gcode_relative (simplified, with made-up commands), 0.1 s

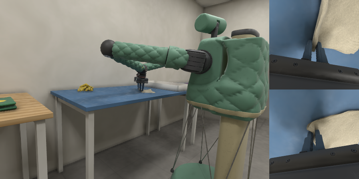R 774 -15 826, -10 7 -99, -57 -82 0, 9. L 675 53 827, 10 -7 -99, -57 -82 0, 13. Base. Camera -354 1129 1040, 72 -68 -14, -69 -73 4

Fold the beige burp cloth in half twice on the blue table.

T1 G91 G1 X-0.8 Y-0.4 Z3.3 A0.0 B0.0 C0.0 S6.0
T2 G91 G1 X-0.8 Y-0.4 Z3.2 A0.0 B0.0 C0.0 S6.3
